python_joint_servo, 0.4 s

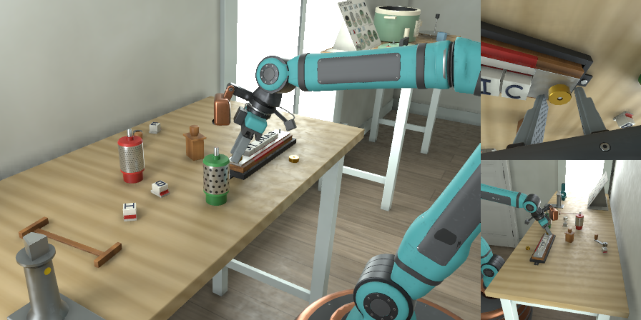R joints -6 -26 127 15 58 -36, 461 91 49, 34 25 -91, -60 80 0, 36. Camera -145 943 518, 52 -74 -42, -82 -58 2
arm.servo_j([-0.109, -0.455, 2.220, 0.254, 1.009, -0.627])
arm.gripper.move(0.036)

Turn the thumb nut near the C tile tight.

arm.servo_j([-0.167, -0.350, 2.120, 0.113, 1.261, -0.803])
